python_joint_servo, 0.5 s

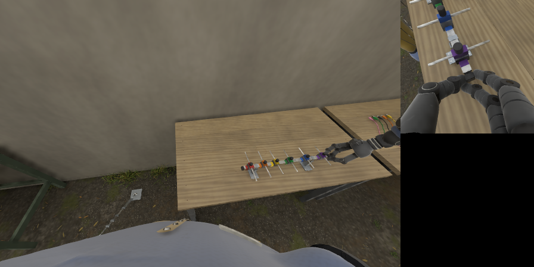R joints 85 69 -114 62 -66 43 95, 679 -735 87, 1 53 -85, 98 -15 -9, 0, tips 0 -13 176, 15 21 178, -15 -3 172. Torso joints 859. Base. Camera 133 -2 830, 63 11 -77, 16 -99 -1
arm.servo_j([1.488, 1.204, -1.986, 1.081, -1.149, 0.743, 1.663])
arm.gripper.move(0.000)
arm.move_thumb(0.000, -0.013, 0.176)
arm.move_index(0.015, 0.021, 0.178)
arm.move_middle(-0.015, -0.003, 0.172)
torso.move(0.859)
base.move(0.000, 0.000, 0.000)

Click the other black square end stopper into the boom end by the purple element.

arm.servo_j([1.482, 1.189, -1.994, 1.051, -1.154, 0.766, 1.640])
arm.move_thumb(0.000, 0.009, 0.164)
arm.move_index(0.015, -0.004, 0.169)
arm.move_middle(-0.015, -0.010, 0.169)
base.move(0.000, 0.000, 0.001)
